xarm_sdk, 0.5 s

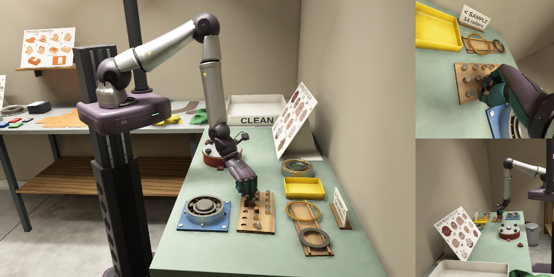R 458 244 883, 0 0 -100, 100 2 0, 6, tips 15 32 124, 16 63 125, 6 43 74, -10 40 66, -22 39 60. Base. Camera 1113 -409 1461, -74 56 -37, 62 78 -6
arm.set_servo_cartesian([457.8, 244.4, 882.9, -180.0, 0.3, 91.2])
arm.set_gripper_position(54)
arm.move_thumb(15.1, 31.9, 124.3)
arm.move_index(15.5, 63.0, 125.2)
arm.move_middle(6.1, 43.1, 74.0)
arm.move_ring(-10.0, 40.2, 66.3)
arm.move_little(-21.7, 39.0, 59.7)
base.move(0.0, 0.0, 0.0)

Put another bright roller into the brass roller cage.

arm.set_servo_cartesian([453.7, 231.6, 911.3, -179.9, 0.3, 89.2])
arm.set_gripper_position(0)
arm.move_thumb(15.6, 41.4, 121.7)
arm.move_index(16.9, 53.5, 122.6)
arm.move_middle(6.1, 43.1, 71.6)
arm.move_ring(-10.0, 40.2, 63.8)
arm.move_little(-20.7, 39.0, 57.7)
base.move(0.1, 0.0, 0.0)
